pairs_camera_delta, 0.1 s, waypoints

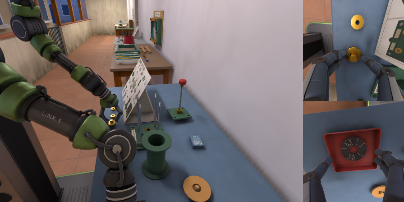R -57 323 369, -1 87 49, -17 -48 86, 103, tips 0 -61 145, 12 59 147, -12 59 146. L -213 102 837, -1 87 49, 98 -8 16, 32, tips 0 25 146, 12 -24 147, -12 -24 147. Base. Camera 1259, 1 -87 -49

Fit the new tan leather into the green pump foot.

R: position x=+0 y=+0 z=+0 rotation rx=+0.4 ry=-0.5 rz=-0.4 grip=+1 thumb thumb_x=+0 thumb_y=+0 thumb_z=+0 index index_x=+0 index_y=+1 index_z=+0 middle middle_x=+0 middle_y=+1 middle_z=+0 | L: position x=+0 y=-1 z=+0 grip=-8 thumb thumb_x=+0 thumb_y=-6 thumb_z=+0 index index_x=+0 index_y=+5 index_z=+0 middle middle_x=+0 middle_y=+5 middle_z=+0 | base forward=+0 left=+0 turn_left=+0.0
